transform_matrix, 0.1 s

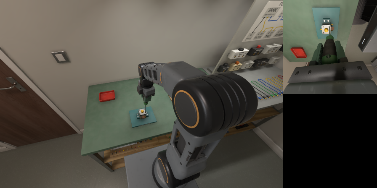R 411 12 239, 0 0 -100, -99 -17 0, 31. Base. Head -15 47. Camera 17 146 714, 66 -18 -73, -26 -97 0
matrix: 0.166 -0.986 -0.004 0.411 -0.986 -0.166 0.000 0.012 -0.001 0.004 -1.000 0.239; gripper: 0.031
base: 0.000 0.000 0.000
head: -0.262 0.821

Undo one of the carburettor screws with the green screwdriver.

matrix: -0.349 -0.937 -0.004 0.412 -0.937 0.349 0.002 0.012 -0.001 0.004 -1.000 0.239; gripper: 0.023
